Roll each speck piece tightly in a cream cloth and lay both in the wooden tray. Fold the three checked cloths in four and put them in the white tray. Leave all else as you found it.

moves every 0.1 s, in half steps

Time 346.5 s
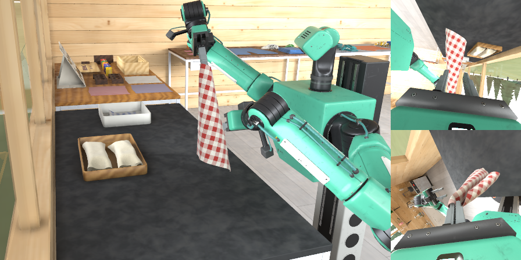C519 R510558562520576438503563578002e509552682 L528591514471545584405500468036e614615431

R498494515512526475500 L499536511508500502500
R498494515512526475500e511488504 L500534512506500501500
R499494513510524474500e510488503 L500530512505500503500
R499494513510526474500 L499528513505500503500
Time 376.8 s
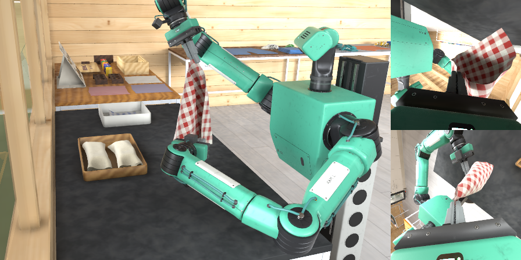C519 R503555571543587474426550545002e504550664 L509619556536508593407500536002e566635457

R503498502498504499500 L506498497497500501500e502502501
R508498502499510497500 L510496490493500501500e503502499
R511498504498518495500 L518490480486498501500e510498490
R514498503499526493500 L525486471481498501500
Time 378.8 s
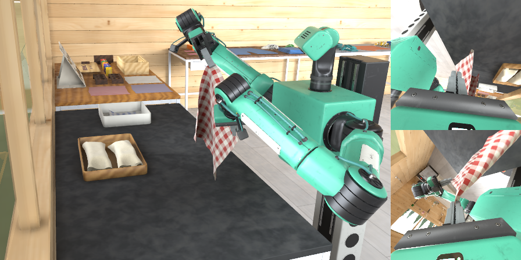C519 R517559575539559430530564571002e515557699 L534599526514575564401513506002e590599437

R519514506498526471500 L526476478476488505500
R518516505499524470500 L528476479476488505500
R517518507497522469500 L525476480476486505500e522456498
R517520507497522469500 L524476481476486505500e524454497
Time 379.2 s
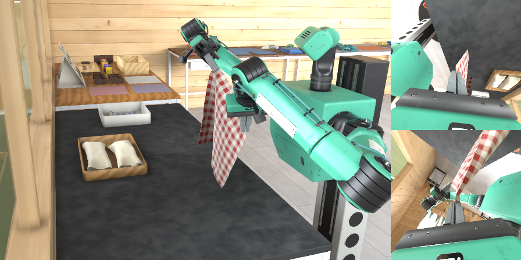C519 R520562576538550422555555562002e518562706 L539595521505585552401509495002e595591436

R519520506497522469500 L525476484476486505500
R519522506497522469500 L525478484478486506500
R518524505496520466500 L523480488477486508500
R518526505496518466500 L522480489479486509500
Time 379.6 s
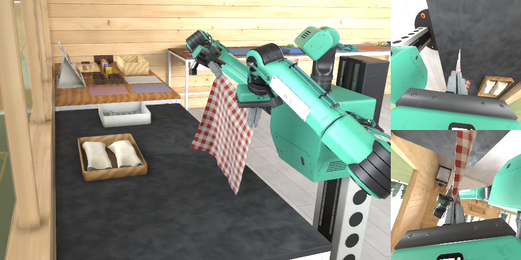C519 R523567577535539415576541551002e521567713 L543590518497593537401503484002e598583436

R518528505496516466500 L521482491479486509500
R518528505496516466500 L522482494479486509500
R518530505497516464500 L522482494479486509500
R519530506497514464500 L521484496479486509500
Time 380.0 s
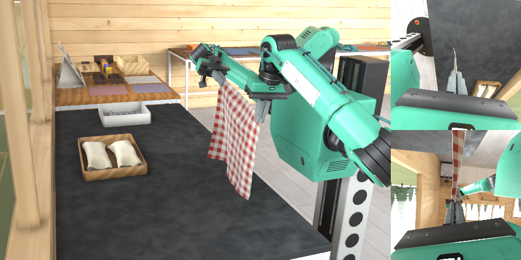C519 R527573578534528410589521540002e523573718 L548587517488597522403493475002e600577437

R518530505496512466500 L518486496481486510500
R516528504496510470500 L517488498483488509500
R511522504497508477500 L513490498487492507500
R508514502499504486500 L509494500493496505500
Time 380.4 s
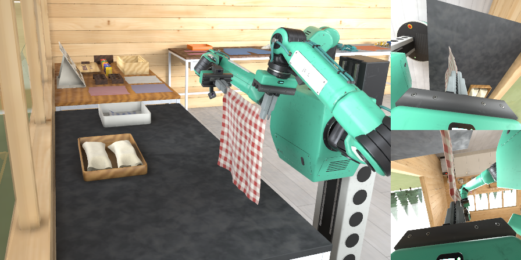C519 R529579579532518407594503533002e525579721 L551584516480598509407484468002e601572438

L504498500496498503500
hold
hold
hold
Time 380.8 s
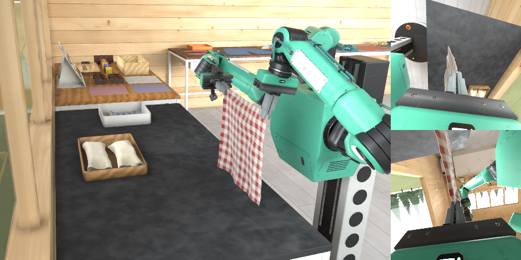C519 R529580579532518407595500532002e525580721 L551584516479598507407483468002e601571438

hold
hold
R503498499
R504498497
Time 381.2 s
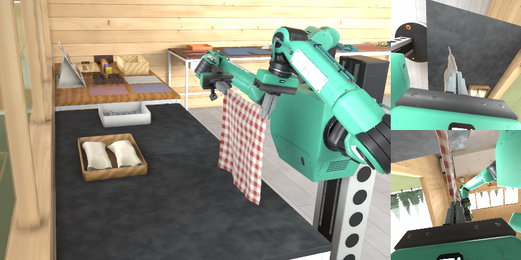C519 R529580579532518407595500532002e524580721 L551584516479598507407483468002e601571438

hold
hold
hold
hold
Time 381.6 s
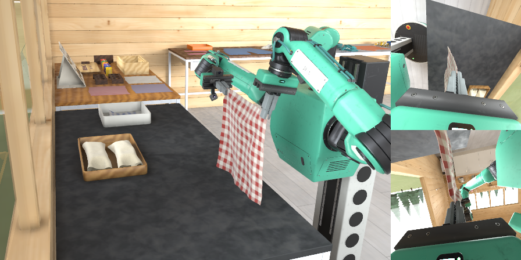C519 R530580578532518407595500532002e524579721 L551584516479598507407483468002e601571438

hold
hold
hold
hold
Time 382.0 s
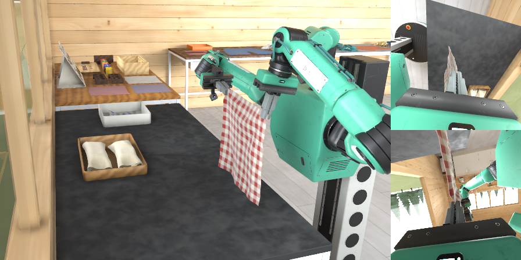C519 R530580578532518407595500532002e524579721 L551584516479598507407483468002e601571438

hold
hold
hold
hold
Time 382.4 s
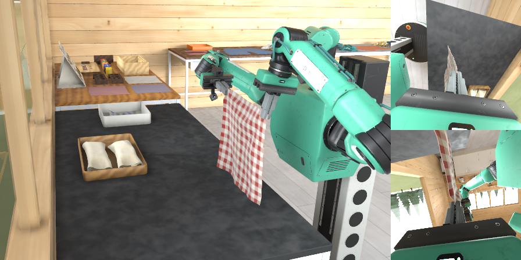C519 R530580578532518407595500532002e524579721 L551584516479598507407483468002e601571438

hold
hold
hold
R502506501 L501506498
R498516499501500498500 L499514497499500497500
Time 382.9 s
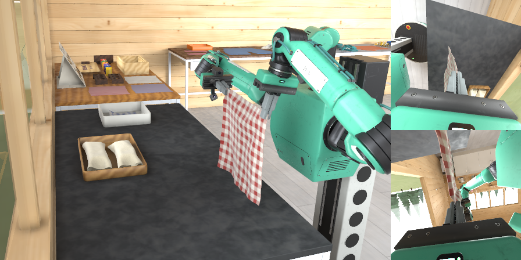C519 R530581578532518407595500532002e524580721 L551584516479598507407483468002e601572438

R493530496502500497500e493504496 L492530493500500496500
R485542494505500496500 L486542492499500493500
R477550492506502494500 L477550487500500491500
R469550490506502494500 L470550488502500492500
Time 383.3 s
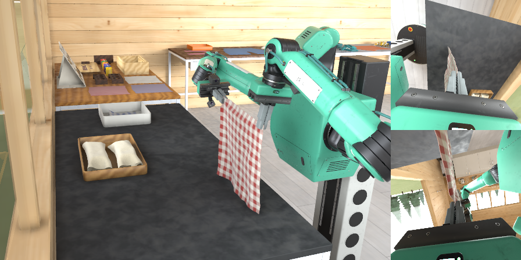C519 R526589577532519407595496532002e522581720 L548593514485599507406488468002e599576437

R463548489506500494500 L462546486504500493500e490524497
R458546486506500494500 L458544486503500495500
R456544485506500494500 L456542485501500494500
R454542484506500494500 L454540484501500494500
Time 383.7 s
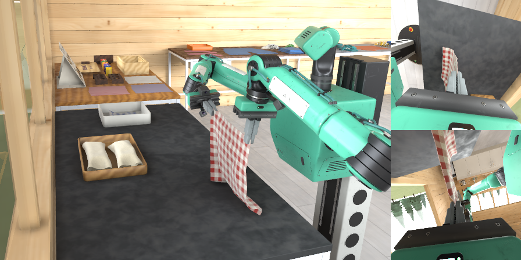C519 R517599574533521408594491532002e517584716 L539602511490599509405493468002e596581437

R454540484506500494500 L453538485502500492500
R454538484503500495500 L453538485504500493500
R454538484503500495500 L454538484503500495500
R453538485503502495500 L452538483501500494500
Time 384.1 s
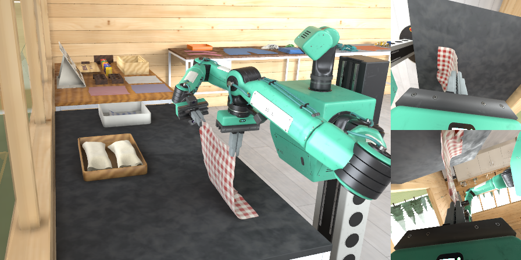C519 R507607571535522409594486532002e511587711 L529611508495599512405499468002e592586437

R454536484505502496500 L452536483502500492500
R451538484504500497500 L451536484502500492500e475512509
R452538483504500497500 L451536484503500495500
R451538484503500495500 L451536484503500495500
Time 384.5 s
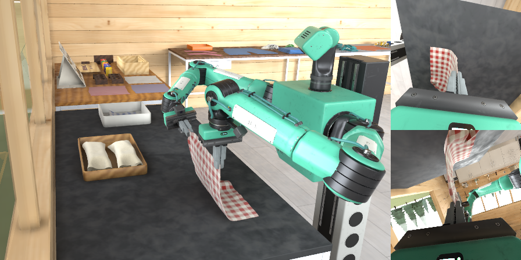C519 R498615568535523409593483532002e506590705 L520618504501599513405505469002e586589439

R452536483503500495500 L452536483502500492500
R452536483505500496500 L452536483502500492500
R454536484505500496500 L453538485501500494500
R453538485 L453536485503500495500
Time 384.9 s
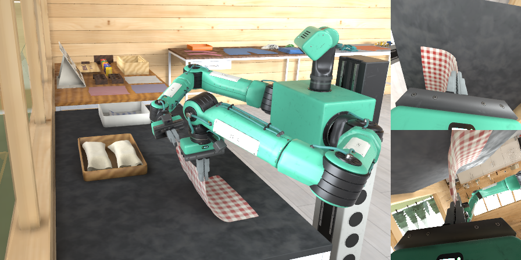C519 R487623563536524410592479532002e501593698 L508627501507599515406511469002e580593442

R457534487502502497500 L456534485503500495500
R462530486503500495500 L461528488500500496500
R474520490e484504471 L474520490499500497500
R485512494503500499500 L485512494501500498500
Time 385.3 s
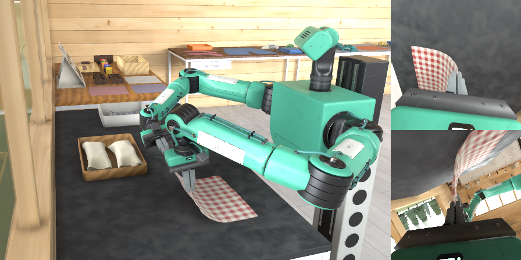C519 R478630561537525411592476532002e498596692 L499634498511598516406515470002e574596445

R494504499 L495504497
hold
hold
hold
hold
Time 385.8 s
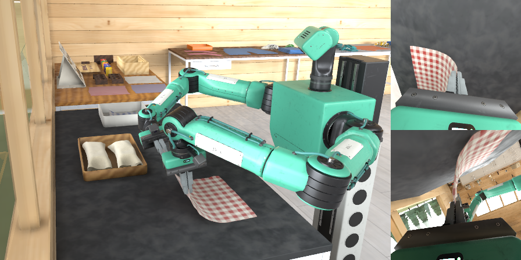C519 R477631561537525411592476531002e497595691 L499635497511598516406515470002e574597445

R506496501498500503500 L506496501499500502500
R510494503495500509500 L510494503498500503500
R518490505493498517500 L518492505496498507500
R523488508491496525500 L525490509497498510500
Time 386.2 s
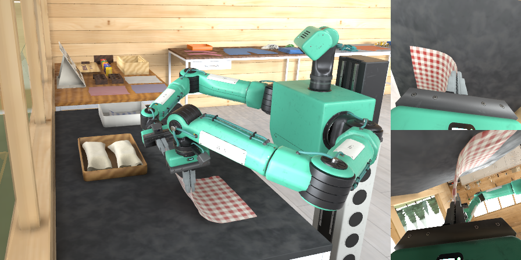C519 R479630561536525410593485533002e498596693 L501634498507599515406511469002e575596444

R528488511490494531500 L531488510496498511500e527490485
R534490512488494534500 L534490512495498513500
R536494513488492534500 L539494512496498511500
R538498514489488535500 L541498513497498510500
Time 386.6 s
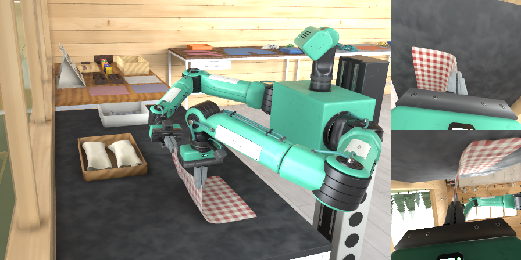C519 R486629564534526410592510537002e501597698 L508632501498599512406502467002e582595441

R542502514492484535500 L542502514495498509500
R544502515493480533500 L546504516495498509500
R546504516493480533500 L546504516496500507500
R541504516495480534500 L542504514498500508500
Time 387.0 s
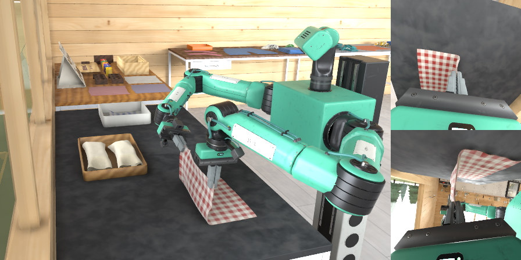C519 R495630567538531413581534548002e503598701 L516633504492599508406495467002e588595438

R538506514497482535500 L538506514498498508500
R533508511497482535500 L534508512496498507500
R529510509498484536500 L531512510496498507500
R526512510501482535500 L527514508496500507500
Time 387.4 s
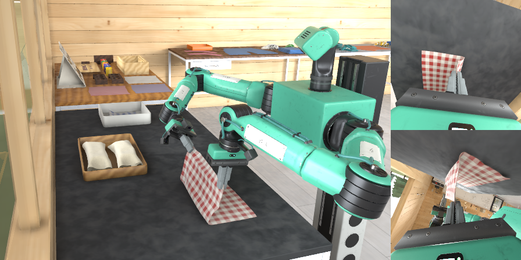C519 R501632569540539417564553556002e504597703 L523635506486599506407489466002e592596436

R525514509504482534500 L526516507499500506500e516498495
R525518509504482534500 L525516509499498506500e514500496
R523518508507482533500 L525518509496498507500
R525520509509482533500 L526520510496500507500
